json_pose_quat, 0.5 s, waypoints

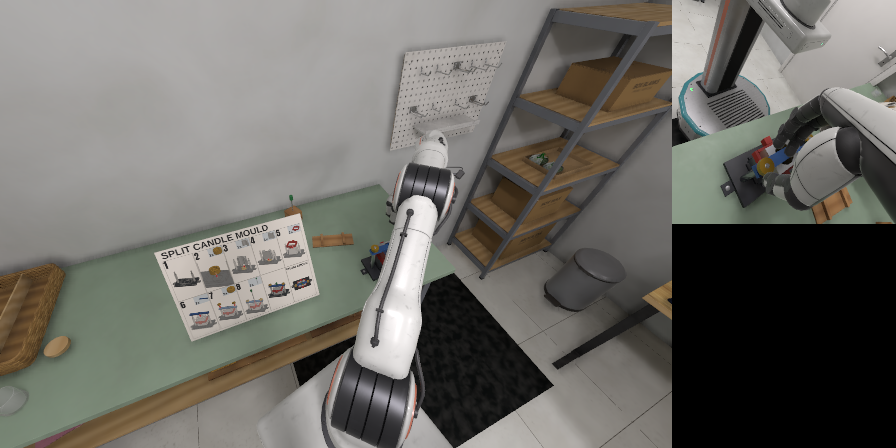R 383 -470 162, 0 0 -100, -35 94 0, 38, tips 25 35 176, 34 95 177, 9 94 178, -14 59 86, -31 58 77. Base. Head -36 45. Camera -2 117 842, 57 -42 -70, -59 -81 0
{"arm": {"position": [0.383, -0.470, 0.162], "rotation": [0.002, -0.179, 0.984, 0.001], "gripper": 0.038, "thumb": [0.025, 0.035, 0.176], "index": [0.034, 0.095, 0.177], "middle": [0.009, 0.094, 0.178], "ring": [-0.014, 0.059, 0.086], "little": [-0.031, 0.058, 0.077]}, "base": [0.000, 0.000, 0.000], "head": [-0.630, 0.786]}

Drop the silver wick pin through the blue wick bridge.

{"arm": {"position": [0.506, -0.400, 0.170], "rotation": [-0.001, -0.594, 0.804, 0.001], "gripper": 0.036, "thumb": [0.021, 0.038, 0.176], "index": [0.033, 0.095, 0.178], "middle": [0.009, 0.095, 0.178], "ring": [-0.014, 0.056, 0.092], "little": [-0.030, 0.056, 0.084]}}
